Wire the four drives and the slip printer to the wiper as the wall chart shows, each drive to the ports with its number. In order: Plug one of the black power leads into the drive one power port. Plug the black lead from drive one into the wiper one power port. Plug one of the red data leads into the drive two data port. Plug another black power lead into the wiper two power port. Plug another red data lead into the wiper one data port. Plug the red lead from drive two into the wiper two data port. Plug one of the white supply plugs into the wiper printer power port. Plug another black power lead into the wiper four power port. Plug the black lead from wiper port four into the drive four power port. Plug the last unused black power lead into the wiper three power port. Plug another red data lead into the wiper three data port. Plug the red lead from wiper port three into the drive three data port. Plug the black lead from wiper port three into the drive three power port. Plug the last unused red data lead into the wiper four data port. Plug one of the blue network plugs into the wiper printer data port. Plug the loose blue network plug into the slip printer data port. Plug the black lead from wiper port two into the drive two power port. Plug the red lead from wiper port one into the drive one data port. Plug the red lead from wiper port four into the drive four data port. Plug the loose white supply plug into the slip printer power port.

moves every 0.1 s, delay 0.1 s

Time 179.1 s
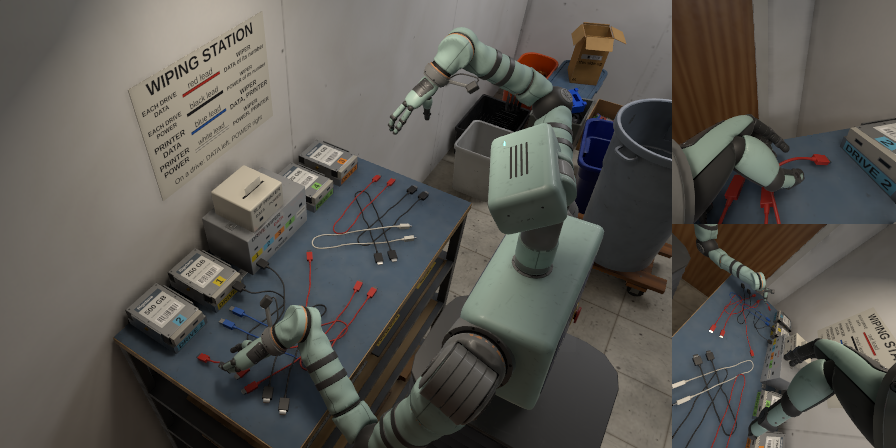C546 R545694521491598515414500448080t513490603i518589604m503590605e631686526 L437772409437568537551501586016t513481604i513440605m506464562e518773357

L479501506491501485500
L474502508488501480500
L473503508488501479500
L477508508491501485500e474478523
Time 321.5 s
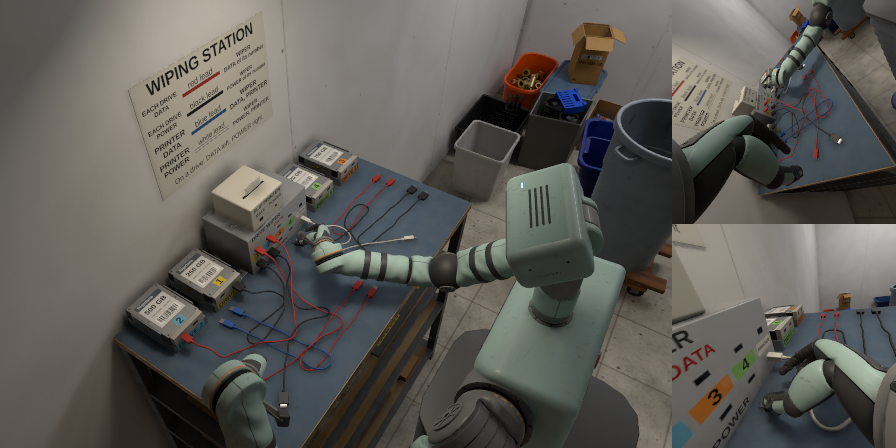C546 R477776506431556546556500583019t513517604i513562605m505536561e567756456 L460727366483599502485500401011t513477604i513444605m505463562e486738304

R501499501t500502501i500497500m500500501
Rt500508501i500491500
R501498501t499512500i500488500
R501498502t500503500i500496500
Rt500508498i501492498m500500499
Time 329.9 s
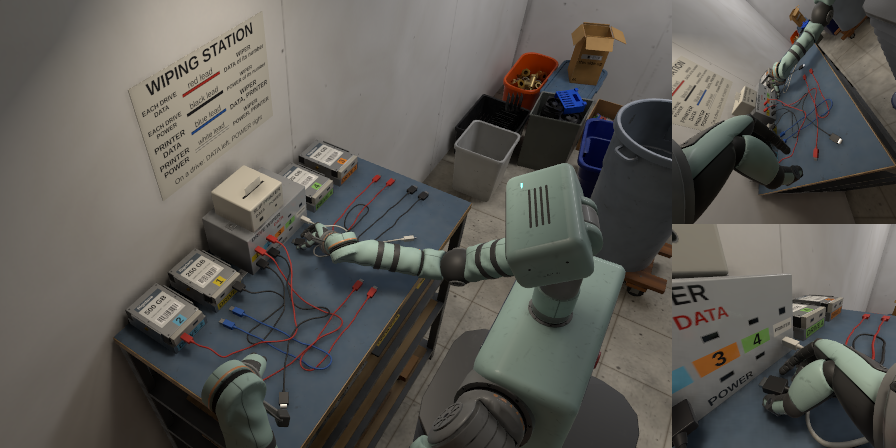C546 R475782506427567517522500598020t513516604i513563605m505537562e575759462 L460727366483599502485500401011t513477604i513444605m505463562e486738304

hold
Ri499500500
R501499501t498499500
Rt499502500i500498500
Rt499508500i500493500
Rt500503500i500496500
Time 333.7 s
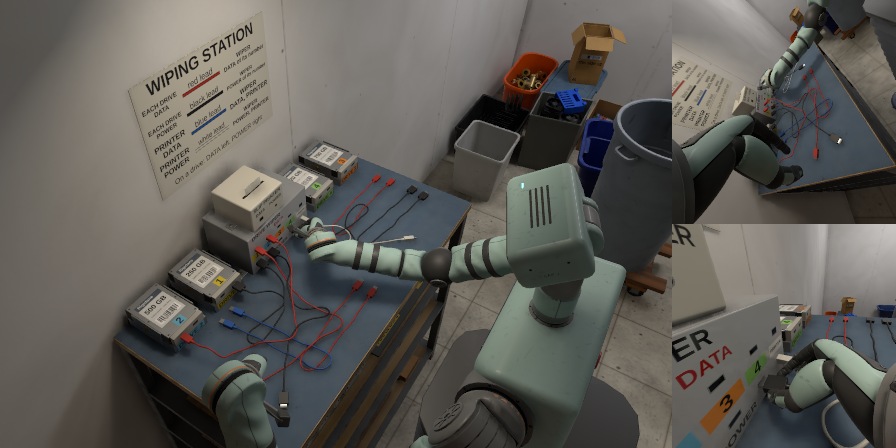C546 R473775510437565543555499583009t511525604i513555605m505538553e560750455 L460727366483599502485500401011t513477604i513444605m505463562e487738304

R498499499500508500500t504514496i502486495
R497499499500507500500t505516495i503485495
Rt505518494i503483494
Rt506520493i503481493
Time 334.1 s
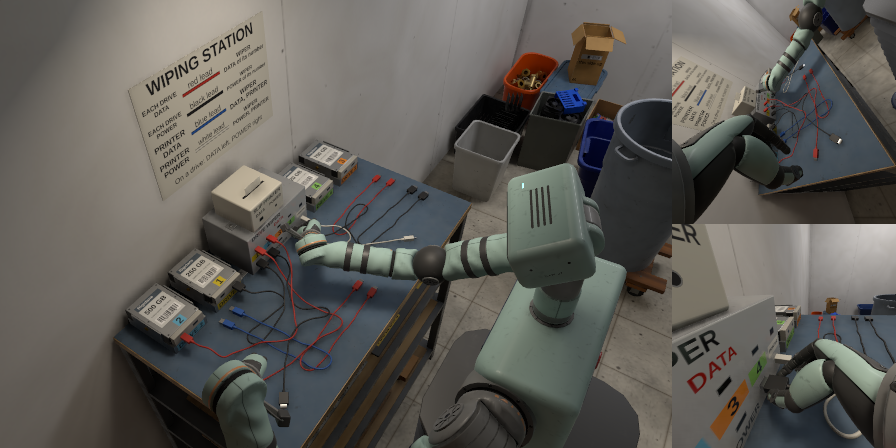C546 R472775509442565548563499578008t511525604i514554605m505538553e555745453 L460727366483599502485500401011t513477604i513444605m505463562e487738304

R500499501
hold
R500499501500500501500
R500500502499500503500
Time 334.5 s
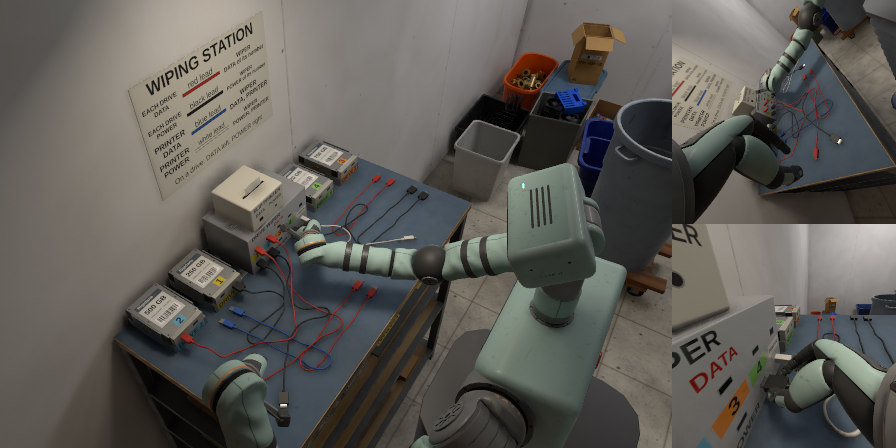C546 R472775509441565548563499578008t512526604i513554605m505538553e555746453 L460727366483599502485500401011t513477604i513444605m505463562e487738304

R500500502498500506500
R499500502496503506500
R498499502495506505500
R497499502498503502500
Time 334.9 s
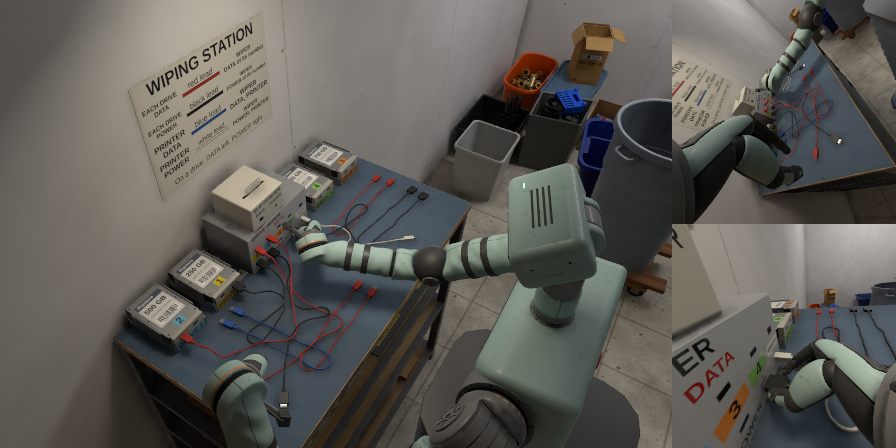C546 R472775509439563548566508574008t512526604i513554605m505538553e554745452 L460727366483599502485500401011t513477604i513444605m505463562e487738304

R497499502502499498500
R498499503500502500500e492492496
R498499503496505503500e489489491
R498500501497504503500
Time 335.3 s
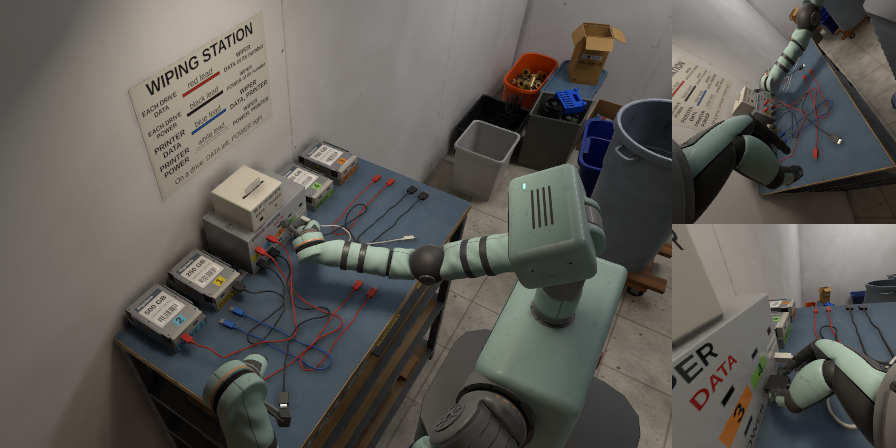C546 R471775509440563549569510572007t511526603i513554605m505538553e552743450 L460727366483599502485500401011t513477604i513444605m505463562e486738304

hold
hold
Rt508518494
R499499503500499500500t508522491i504476490
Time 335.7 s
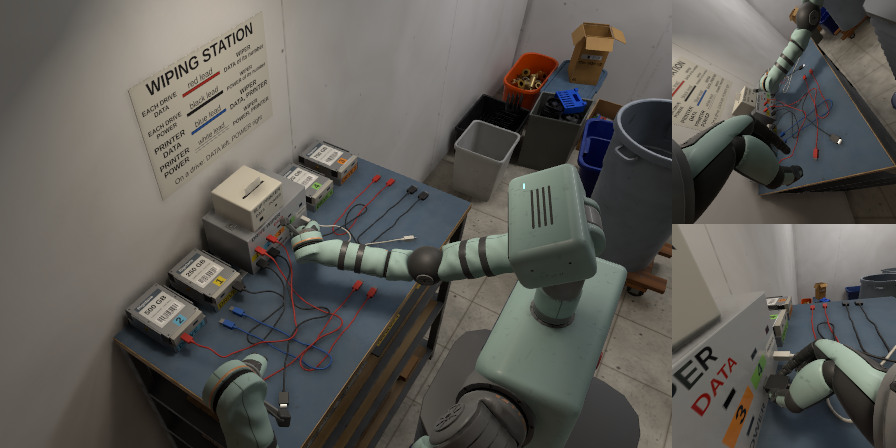C546 R471775509440563549570510571007t511526603i513555605m505538553e551742450 L460727366483599502485500401011t513477604i513444605m505463562e486738304

R499500504501496501500t509533483i506466481
R499500504502493501500t509535481i507465480
R499500504502494501500t509536480i508464479
R498500504501497502500e503501507
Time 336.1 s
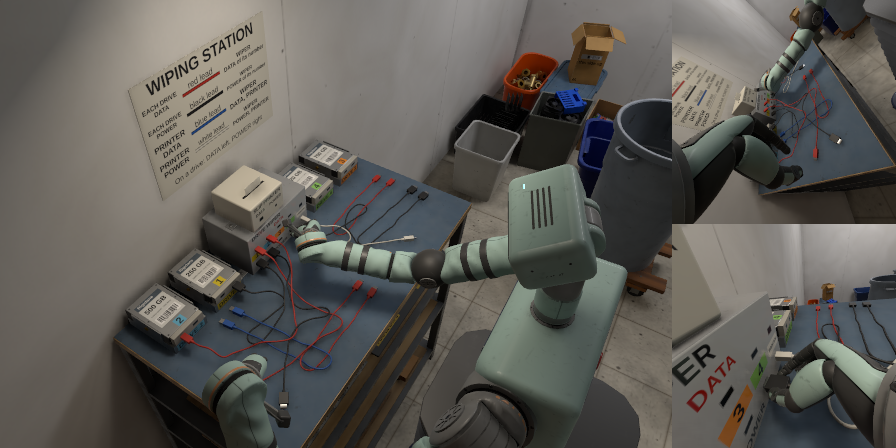C546 R472775509436562547564509576007t511527603i513554605m505538553e555746450 L460727366483599502485500401011t513477604i513444605m505463562e486738304

R496501504497501503500e496491508
R494500505495505504500e489484503
R493500505498503501500t507535481
R493501505502499498500
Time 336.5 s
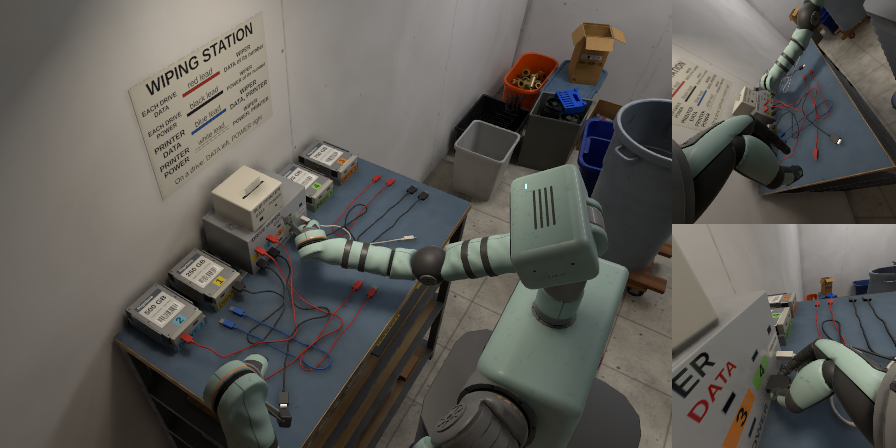C546 R470775510436561547567513573006t510527603i513554605m505538553e552743452 L461727366483599502485500401011t513477604i513444605m505463562e486738304

R494500505500500501500e492488498
R495501504496504504500e488484493
Re490487495
R496502502498501501500
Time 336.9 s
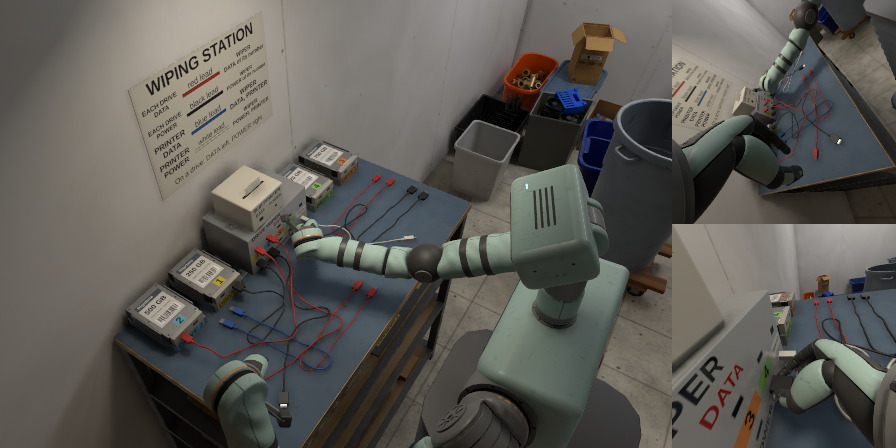C546 R470775511437561548569516571005t506528602i513555605m505538553e550740449 L461726365483599502485500401011t513477604i513444605m505463562e487738304

hold
hold
R498502501503496498500
R501502500506492496500e511516503
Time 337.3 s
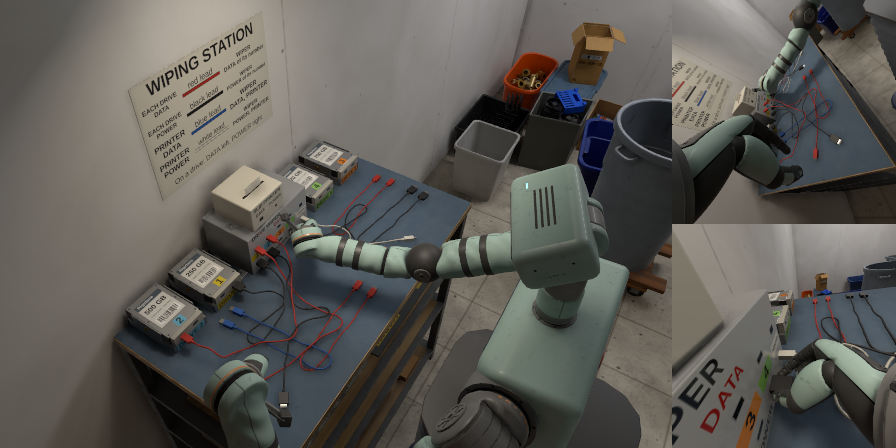C546 R470775511437561547568515572005t506528602i513555605m505538553e550741449 L461727366483599502485500401011t513477604i513444605m505463562e487738304

R502501499506491496500
R503501498505492496500e513516506
R502500498504495498500
hold
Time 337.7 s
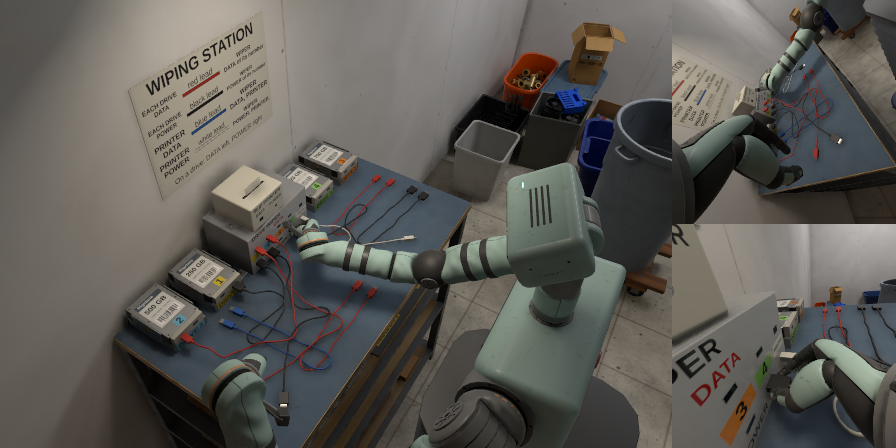C546 R470776510435561545560505580006t510527603i513555605m505538553e556747451 L460727366483599502485500401011t513477604i513444605m505463562e486738304

Rt505535481
hold
R501498500
hold
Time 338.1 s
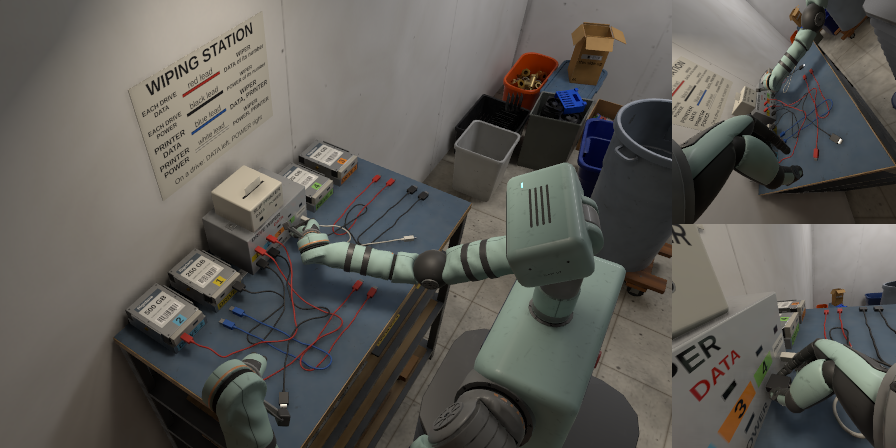C546 R470775510435561545560505580006t509527603i513555605m505538553e556748451 L460727366483599502485500401011t513477604i513444605m505463562e486738304

hold
R502499499
R502498500
hold
hold
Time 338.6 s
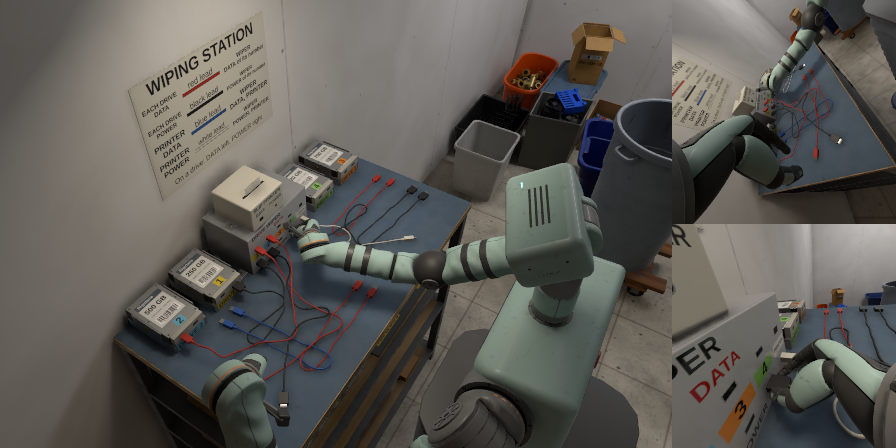C546 R470775510435561545560505580006t509527603i513554605m505538553e556748451 L460727366483599502485500401011t513477604i513444605m505463562e487738304

hold
Rt505533483i507465480
Rt502517494i503481494
Rt500499500i499500500
Ri500501500
Rt500499500i500501500
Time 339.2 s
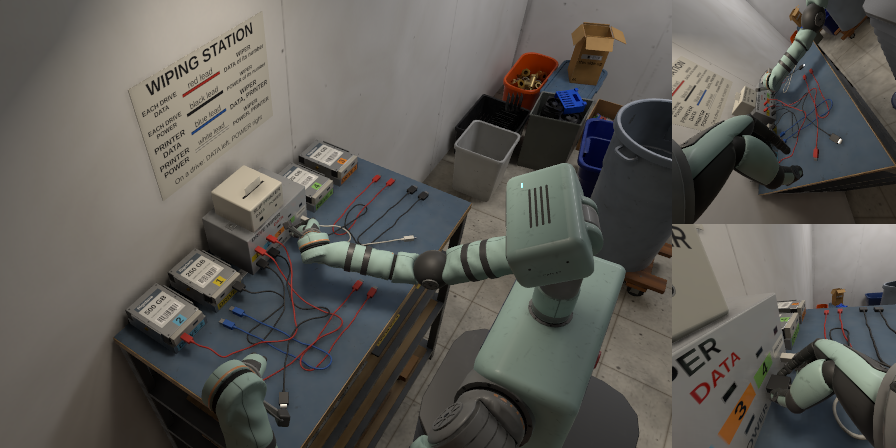C546 R471775510435561545560505580009t509525603i512557605m505538553e556748451 L460727366483599502485500401011t513477604i513444605m505463562e487738304

Rt500499500i500501500
Rt500497500i500502500
Rt502492500i500506499m500499504
Rt503493501i500506500m500499506
Rt503495501i500503500m500498506
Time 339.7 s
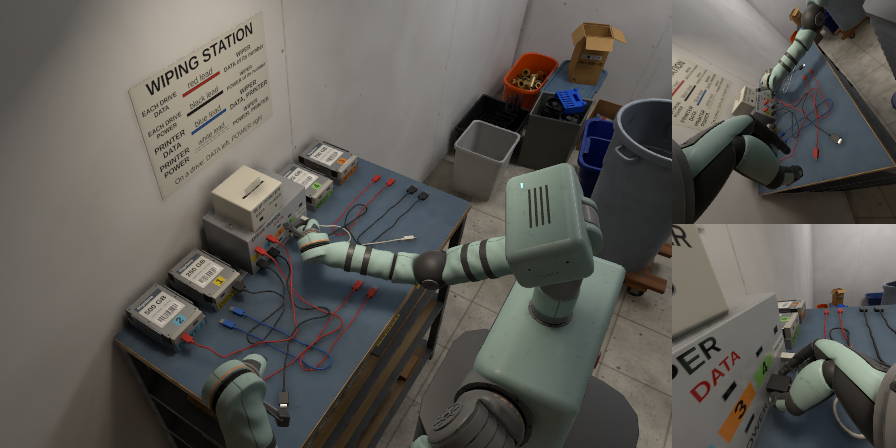C546 R470775510435561545560505580018t511519604i513563605m505537557e556748451 L460727366483599502485500401011t513477604i513444605m505463562e487738304

Ri500499501m500500505
Ri500498500m500500504
Rt501500500
R505492499
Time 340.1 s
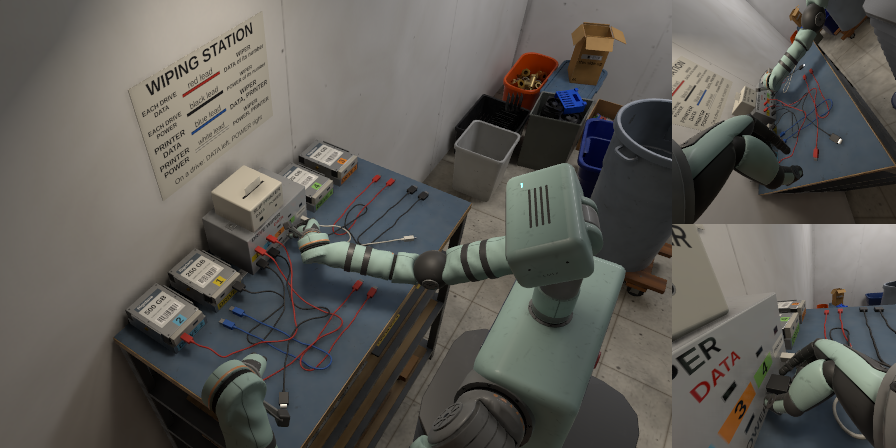C546 R470775510435561545560505580019t512517604i513561605m505536561e556748451 L460727366483599502485500401011t513477604i513444605m505463562e487738304

R510481497500499500500e509509503
R512477498500492500500e518516509
R513479501499482500500
R514482504500476500500
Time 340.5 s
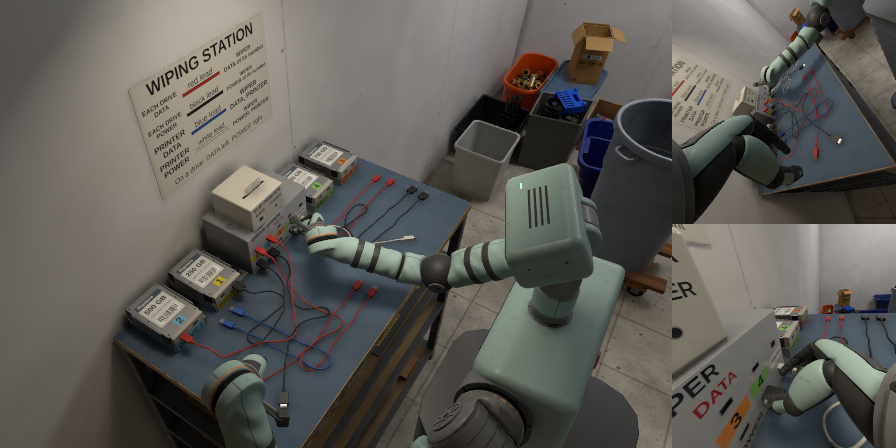C546 R475767509430562536549505587019t512517604i513561605m505536562e564755454 L460727366483599502485500401011t513477604i513444605m505463562e486738304

R513485506500474501500e535514529
R512486506500474501500e533507534
R511486506500474500500e530502532
R511487505500477500500e525498528
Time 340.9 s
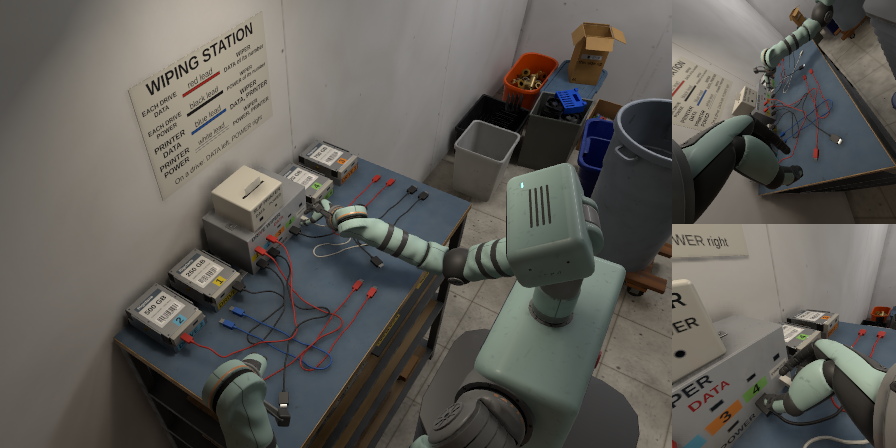C546 R479761511421562507512505599019t512517604i513561605m505536562e579760466 L460727366483599502485500401011t513477604i513444605m505463562e486738304

R510488504500482501500
R508491503500489501500
hold
R501498501
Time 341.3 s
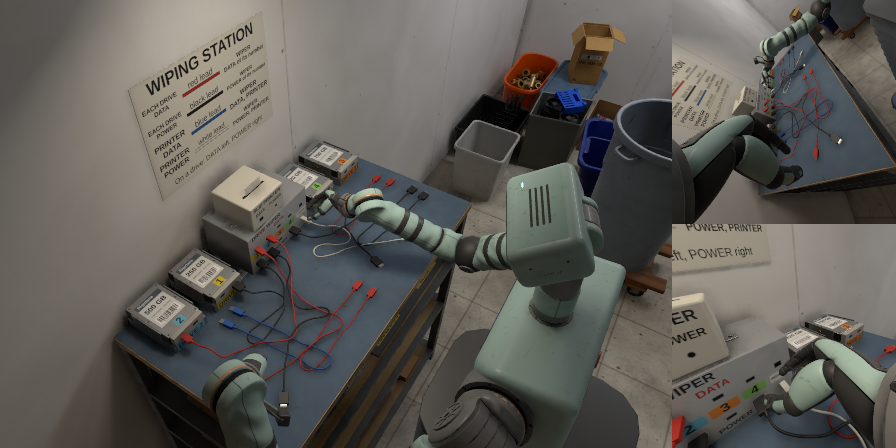C546 R482758511421561493495505600019t512517604i513561605m505536562e585759472 L460727366483599502485500401011t513477604i513444605m505463562e487738304

hold
Rt500499500i500501500
R509496495
R520492488
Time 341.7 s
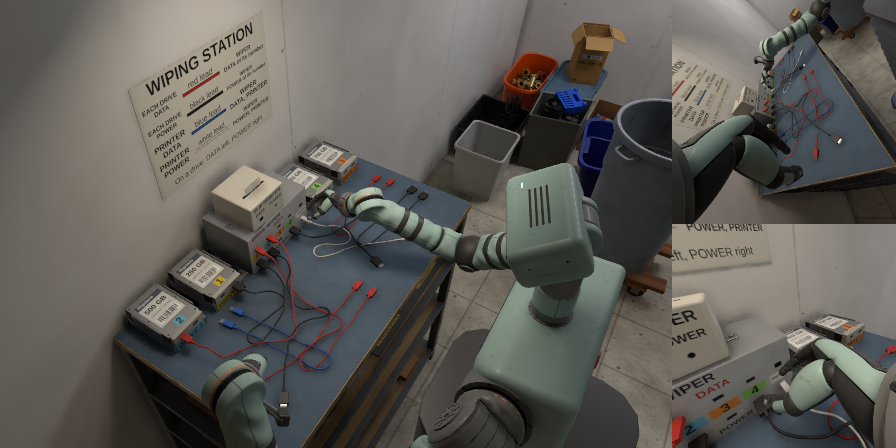C546 R483758511421561493495505600019t512517604i513562605m505536562e586759472 L460727366483599502485500401011t513477604i513444605m505463562e487738304

R531487481
R538485475e522515490
R537486476e521513491
R530488481
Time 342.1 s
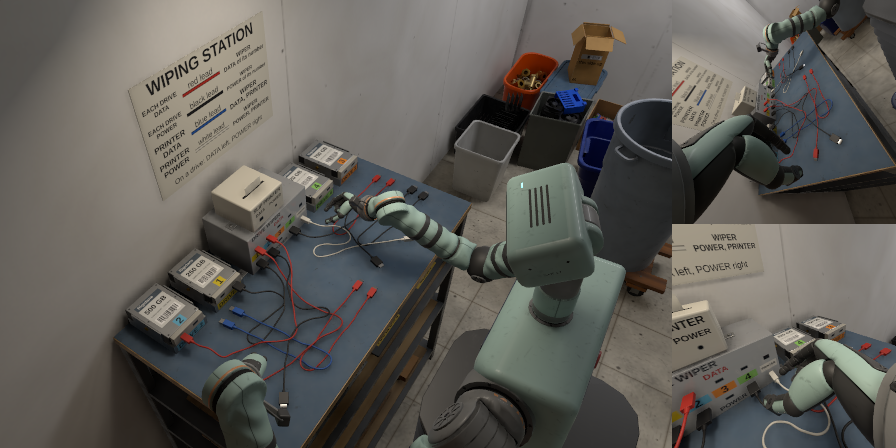C546 R498752501421561493495505600020t512517604i513562605m505536562e595766467 L460727366483599502485500401011t513477604i513444605m505463562e487738304

R519492488
hold
hold
hold
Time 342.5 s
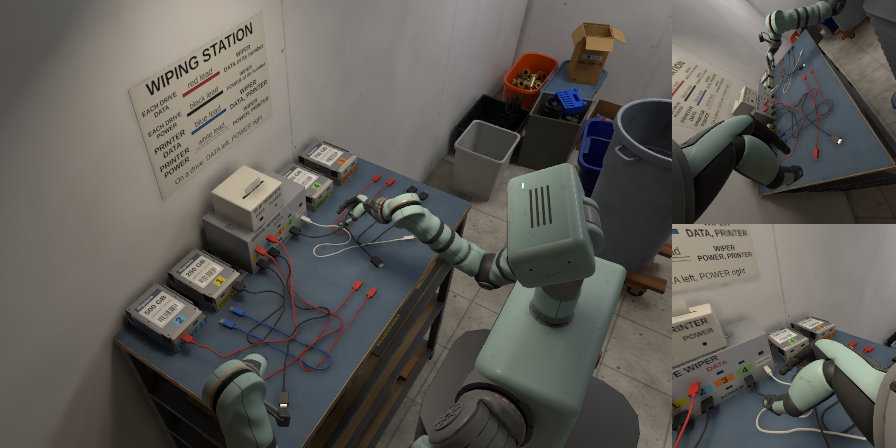C546 R502751498421561493495505600020t512517604i513562605m505536562e597768465 L460727366483599502485500401011t513477604i513444605m505463562e486738304

hold
B504496500
B512486500
B521475501
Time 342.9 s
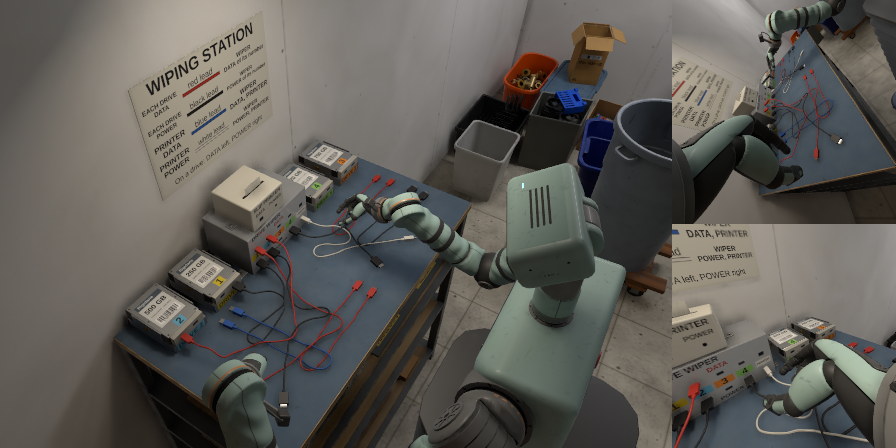C546 R502750500421561493495504600020t512517604i513562605m505536562e597768469 L460727367483599503485500401011t513477604i513444605m505463562e486738307

B528468501
B529466500
B525472500
B515483500
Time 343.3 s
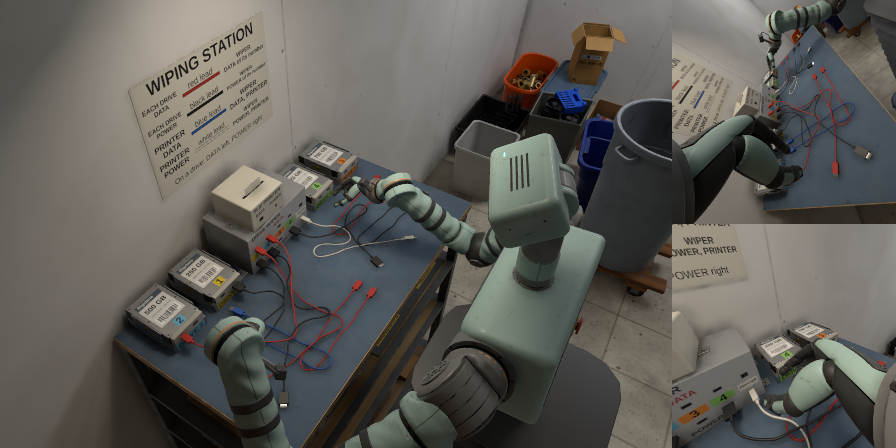C546 R499752522421561492495506600020t512517604i513562605m505536562e594768487 L457727390483599501485499401011t513477604i513444605m505463562e484738325

hold
hold
hold
hold
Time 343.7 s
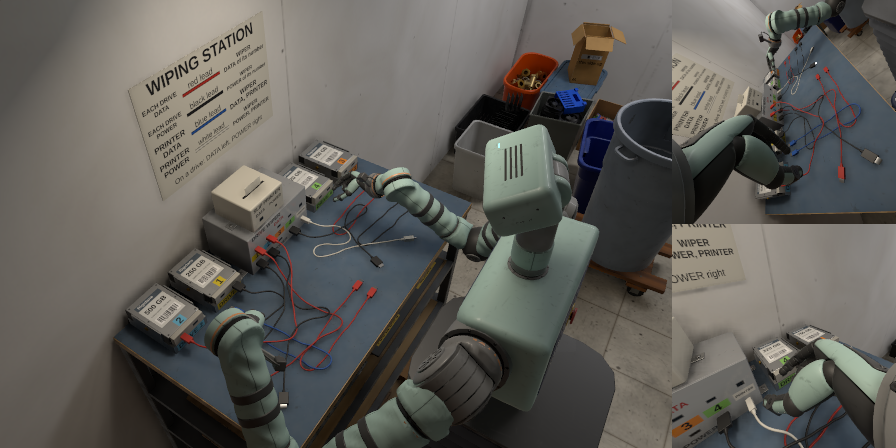C546 R499750519421561493495504600020t512517604i513562605m505536562e594768488 L458726387483598503486500401011t513477604i513444605m505463562e484738326

R499503507
hold
hold
hold
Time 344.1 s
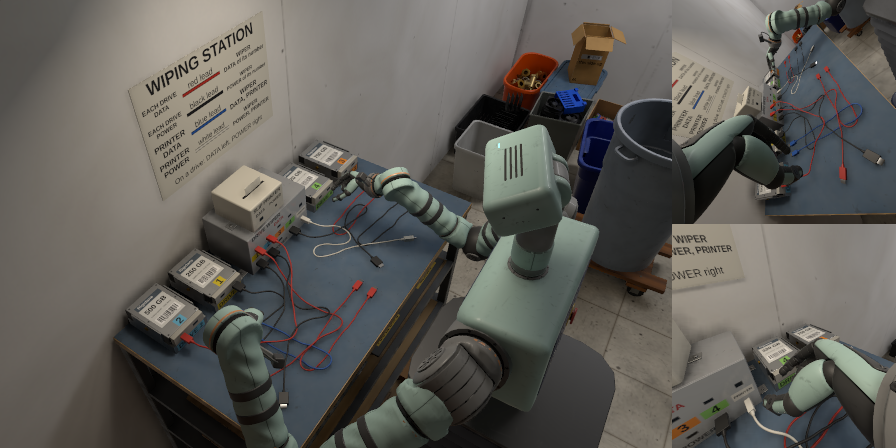C546 R499751522421561493495505600020t512517604i513562605m505536562e594768489 L457727390483599502485499401011t513477604i513444605m505463562e483738327

hold
hold
R504503497500493499500
R508506494500485499500
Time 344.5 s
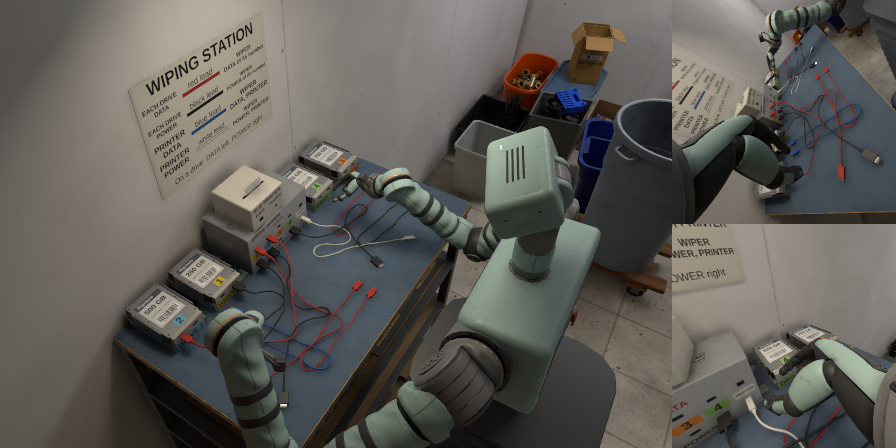C546 R499751520422562490490505599020t512517604i513562605m505536562e596768489 L457727389483599502485500401011t513477604i513444605m505463562e484738327

R511507492501477499500
R512507491501471499500
R511507490501468498500
R510506491502467498500
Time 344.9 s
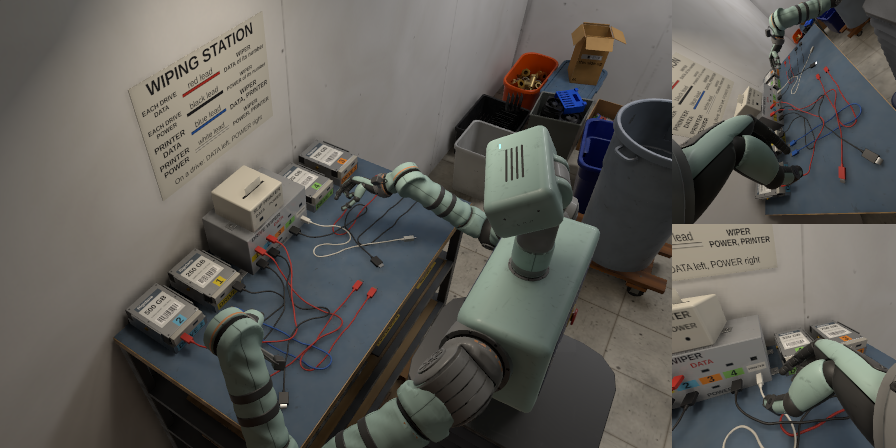C546 R504756514437565457447504585020t512517604i513562605m505536562e609763499 L457727389483599502486500401011t513477604i513444605m505463562e484738327

R509506492502467499500
R508505492501467499500
R507505492501467499500e496482518
R507505492502466500500e487486513
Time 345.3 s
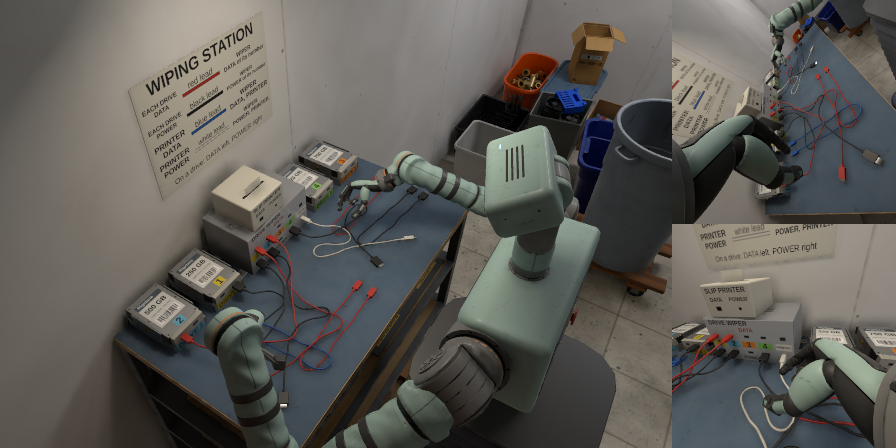C546 R508759510461567436416503555020t512517604i513562605m505536562e612754509 L457727389483599502486500401011t513477604i513444605m505463562e484738327

R506504491502466500500e481488510
R506504490502467500500
R506505489502467501500
R507506489503466501500
